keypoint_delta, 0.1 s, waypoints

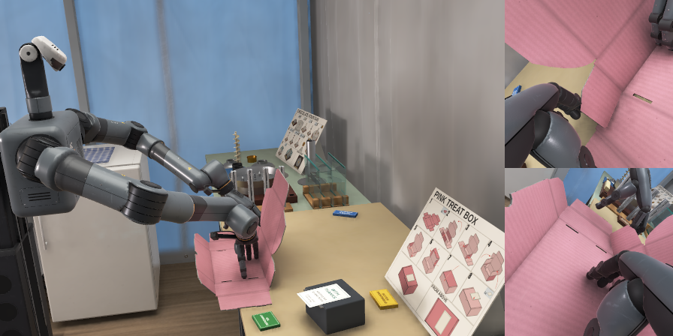R -72 766 1566, 2 100 3, 3 -3 100, 96, tips 17 -12 121, 29 104 124, 6 105 125, -18 105 121. L -83 739 1818, -5 100 2, -97 -6 22, 96, tips 17 12 122, 29 -104 124, 6 -106 124, -18 -105 121. Base. Camera 1562, -2 28 96, 100 6 0

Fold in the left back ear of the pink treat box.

R499512498497499510498501487t498505501i500500500m500494501r500500500 L453493473519507494511492497t500500500i500499500m500499500r500499500 B500500500
